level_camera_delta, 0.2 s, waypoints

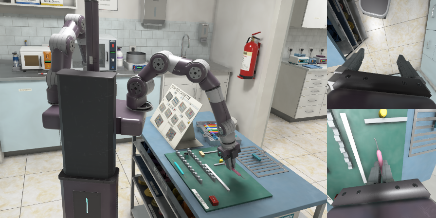R 367 700 1118, 27 95 13, 85 -30 42, 11. L -405 576 1576, 0 100 0, -100 0 4, 94. Base. Camera 776, 2 36 93, 100 -7 0

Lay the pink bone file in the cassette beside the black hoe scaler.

R516469590496467504489 L500500501500500500500 B499500500
